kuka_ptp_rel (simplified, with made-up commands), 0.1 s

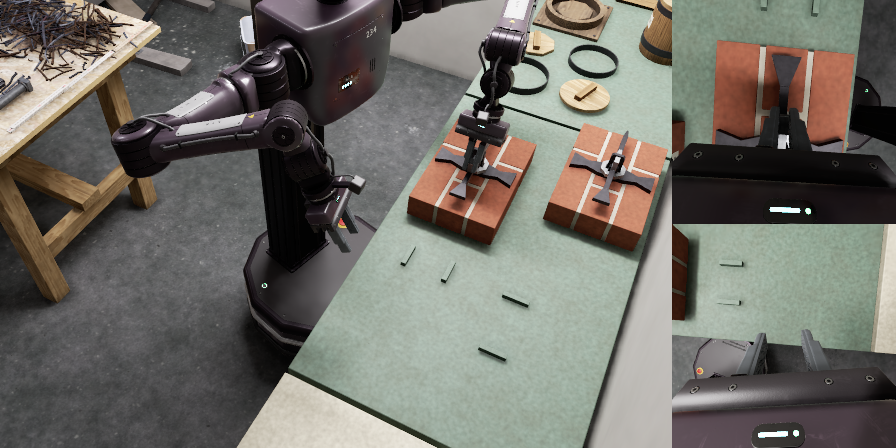R joints 96 95 -75 136 -80 7 -71, 395 -306 198, 38 18 -91, 42 -91 0, 42. L joints 95 56 -93 125 -66 5 -93, 412 98 124, 10 -38 -92, -96 -28 1, 10. Torso joints 694. Base. Camera 973 -944 1252, -45 47 -76, 72 69 0

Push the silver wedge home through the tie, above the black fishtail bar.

L: PTP_REL {A1 -0.06, A2 1.62, A3 0.01, A4 0.67, A5 -0.12, A6 0.27, A7 -0.92}
L: GRIP(0.0)
